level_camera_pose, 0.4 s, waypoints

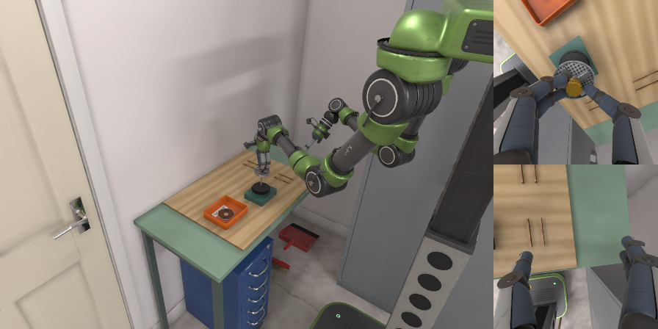R 323 771 1397, -26 91 33, 62 -11 78, 126, tips 0 -75 145, 12 74 147, -12 74 146. L 80 763 1207, 0 100 1, -28 -1 96, 25, tips 0 22 145, 12 -21 146, -12 -21 147. Base. Camera 1795, 1 53 85, 100 -2 0
R581693599474591533562489578126t500500500i500500500m500500500 L520691552500600501472499596025t500500500i500500500m500500500 B500500500

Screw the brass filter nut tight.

L520691552500600500473500596017t500497500i500507500m500505500
